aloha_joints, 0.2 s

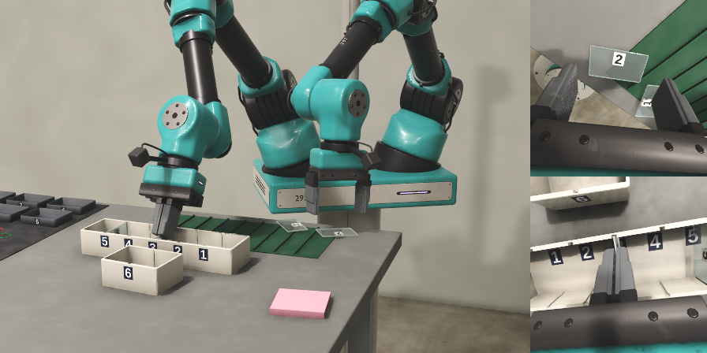R joints 19 39 99 -82 22 -99, 718 -518 47, 43 -27 -86, -52 -85 0, 1. L joints -39 62 78 -23 48 63, 640 -202 50, 10 -5 -99, 13 -99 6, 84. Camera 1993 -559 445, -96 16 -24, 17 99 0
[-0.684, 1.090, 1.366, -0.405, 0.839, 1.095, 0.89, 0.334, 0.680, 1.725, -1.430, 0.389, -1.728, 0.01]

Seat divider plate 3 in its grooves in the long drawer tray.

[-0.684, 1.090, 1.365, -0.404, 0.839, 1.094, 0.89, 0.335, 0.682, 1.725, -1.436, 0.387, -1.723, 0.00]
